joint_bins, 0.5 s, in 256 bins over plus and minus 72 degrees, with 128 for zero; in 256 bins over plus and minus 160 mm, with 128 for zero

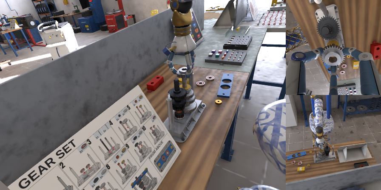R joints -1 23 -9 103 4 54 35, 505 -51 229, 0 -1 -100, 71 -71 0, 54, tips 0 -37 146, 30 18 146, -29 17 146. Torso joints 584. Base. Camera 230 541 555, 56 -63 -54, -81 -57 -17

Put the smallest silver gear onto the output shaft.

128 131 128 129 128 125 128 71 128 128 128 128 128 128 128 128 128 128 128 128 128
